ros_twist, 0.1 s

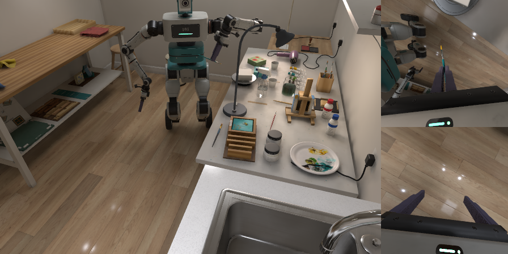R 49 -427 344, 0 -34 -94, -100 0 0, 128. L 429 174 931, -1 -38 -93, 95 28 -12, 6. Base. Camera 2127 1 1651, -80 0 -60, 2 100 -2

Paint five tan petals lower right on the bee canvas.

right_twist: {linear: {x: 0.000, y: 0.000, z: 0.000}, angular: {x: 0.00, y: 0.00, z: 0.00}}
right_gripper: {position: 0.128}
left_twist: {linear: {x: -0.083, y: 0.218, z: 0.003}, angular: {x: -0.06, y: -0.14, z: 0.21}}
left_gripper: {position: 0.000}
cmd_vel: {linear: {x: 0.000, y: 0.000}, angular: {z: 0.00}}
